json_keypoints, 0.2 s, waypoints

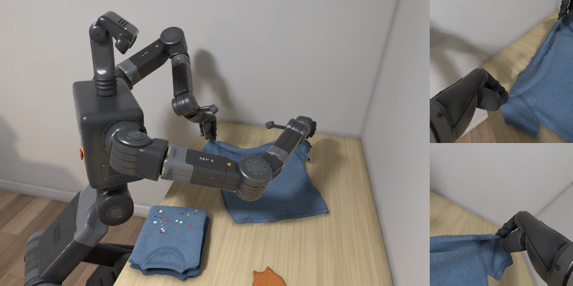R 719 -87 116, 37 30 -88, 68 56 48, 0, tips 16 39 125, 22 51 126, 6 49 126, -13 47 121, -28 49 109. L 393 46 116, 15 -13 -98, -77 -64 -3, 0, tips 15 -36 125, 21 -50 125, 4 -47 126, -13 -47 122, -28 -49 109. Base. Camera -55 -959 791, 35 77 -54, 91 -42 -1
{"right": {"points": [675.1, -123.7, 220.9, 712.6, -92.7, 110.7, 726.1, -81.5, 120.3], "thumb": [15.7, 38.9, 124.7], "index": [22.1, 51.2, 126.0], "middle": [5.8, 49.0, 126.4], "ring": [-12.6, 47.0, 121.1], "little": [-27.5, 49.2, 109.5]}, "left": {"points": [375.6, 61.8, 234.0, 385.5, 39.8, 116.0, 400.8, 52.6, 116.6], "thumb": [14.8, -36.2, 124.7], "index": [20.9, -49.6, 125.4], "middle": [4.1, -47.2, 125.7], "ring": [-12.6, -47.2, 121.8], "little": [-28.0, -49.2, 109.5]}, "base": [0.0, 0.0, 0.000]}

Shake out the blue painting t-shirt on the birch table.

{"right": {"points": [679.0, -111.5, 196.6, 721.4, -74.5, 90.1, 734.0, -63.4, 100.9], "thumb": [20.7, 77.6, 103.2], "index": [18.8, 29.2, 115.7], "middle": [4.8, 37.1, 119.2], "ring": [-12.6, 46.9, 121.1]}, "left": {"points": [384.6, 79.7, 214.1, 393.9, 57.9, 96.1, 409.1, 70.9, 96.6], "thumb": [20.6, -73.8, 104.9], "index": [18.8, -27.9, 114.8], "middle": [5.0, -35.7, 118.9]}, "base": [0.1, -0.1, 0.000]}
